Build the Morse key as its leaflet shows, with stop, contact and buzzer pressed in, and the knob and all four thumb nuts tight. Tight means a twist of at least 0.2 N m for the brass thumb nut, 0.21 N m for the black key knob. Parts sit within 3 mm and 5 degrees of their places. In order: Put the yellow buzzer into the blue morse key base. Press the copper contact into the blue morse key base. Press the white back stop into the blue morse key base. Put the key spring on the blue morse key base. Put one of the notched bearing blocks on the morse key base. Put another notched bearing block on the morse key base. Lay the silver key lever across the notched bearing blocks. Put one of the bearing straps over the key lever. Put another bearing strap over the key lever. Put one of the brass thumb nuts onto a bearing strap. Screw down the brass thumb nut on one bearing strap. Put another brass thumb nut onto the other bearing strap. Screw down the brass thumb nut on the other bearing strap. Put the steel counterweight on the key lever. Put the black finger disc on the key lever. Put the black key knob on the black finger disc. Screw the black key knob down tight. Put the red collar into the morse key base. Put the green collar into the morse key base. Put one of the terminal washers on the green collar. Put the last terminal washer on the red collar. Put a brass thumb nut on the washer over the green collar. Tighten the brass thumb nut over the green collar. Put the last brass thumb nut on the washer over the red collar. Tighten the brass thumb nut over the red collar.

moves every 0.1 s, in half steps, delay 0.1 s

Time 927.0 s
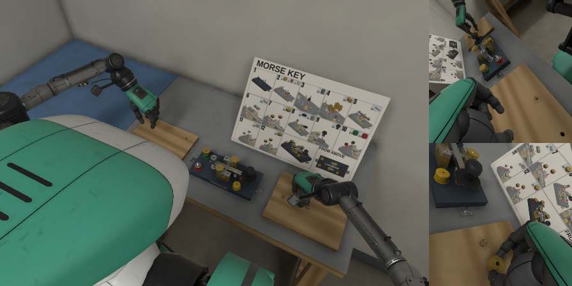C550 R564706366500600500479500598010t515529624i516564625m506544564r490541557l479541552e581633263 L444691430500600500414500550015t515475624i515432626m506457574r490460566l479461559e375634381

R500492500m500501499r500501499l500501499
R499492498
hold
hold
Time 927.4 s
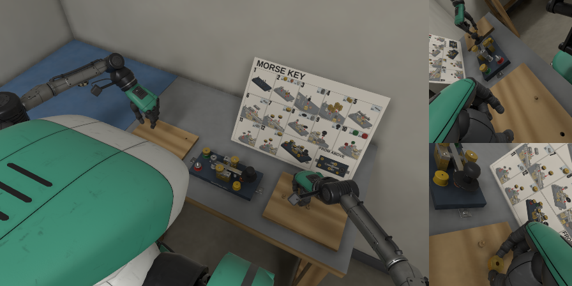C550 R564705366500600500479500598010t515529624i515564625m506545563r490542556l478542551e581633263 L444691430500600500414500550015t515475624i515432626m506457574r490460566l479461559e375634381

hold
R500496500
R500494500
R500488500
R500482500
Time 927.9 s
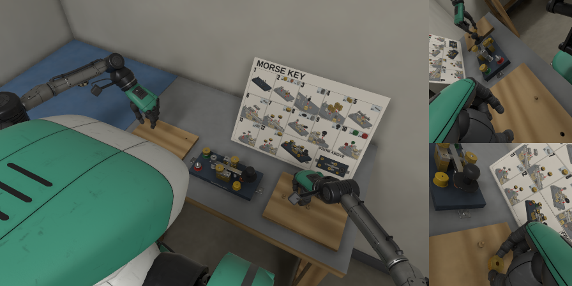C550 R564704366500600499479500598010t515529624i515564625m506545563r490542556l478542550e581632263 L444691430500600500414500550015t515475624i515432626m506457574r490460566l479461559e375634381

R500476500
R500472500
R500466500
R500460500
